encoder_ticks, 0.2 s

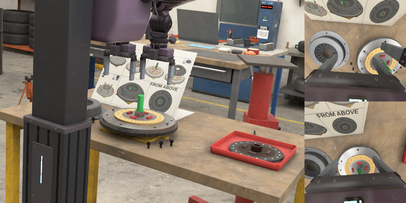R joints 97 14 -110 105 -71 2 0, 393 -8 976, 0 0 -100, 0 -100 0, 110. L joints 104 36 -120 127 -66 -4 -3, 343 128 974, 0 -1 -100, 0 -100 1, 110. Torso joints 823. Base. Camera -998 -848 1296, 83 50 -24, 54 -84 9
3153,2202,800,3241,1241,2072,2050,110,3233,2460,683,3495,1301,2006,2013,110,823,0,0,2048

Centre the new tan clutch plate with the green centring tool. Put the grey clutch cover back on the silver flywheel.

3165,2088,785,3130,1266,2118,2059,110,3264,2576,635,3471,1303,2016,1870,110,824,0,0,2048
